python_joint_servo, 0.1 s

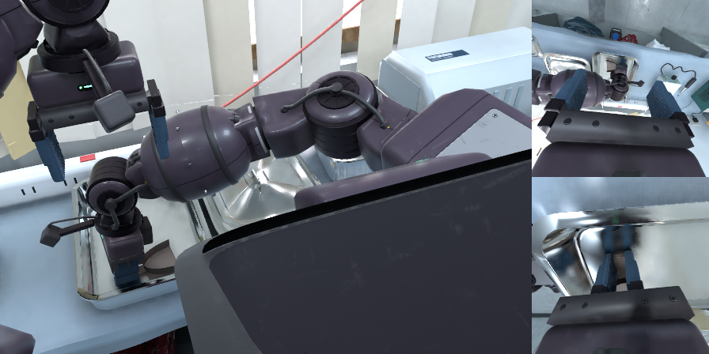R joints 134 12 -97 68 -72 66 -18, 652 248 18, -1 13 -99, 99 13 0, 17. L joints 156 89 -76 125 133 -105 76, 495 207 350, 0 0 -100, 0 100 0, 94. Torso joints 95. Camera 50 174 626, 76 -23 -61, -32 -95 -4
right.servo_j([2.346, 0.215, -1.689, 1.186, -1.249, 1.154, -0.306])
right.gripper.move(0.017)
left.servo_j([2.730, 1.545, -1.334, 2.182, 2.320, -1.826, 1.330])
left.gripper.move(0.094)
torso.move(0.095)

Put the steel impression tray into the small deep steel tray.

right.servo_j([2.357, 0.221, -1.681, 1.191, -1.243, 1.163, -0.305])
right.gripper.move(0.000)
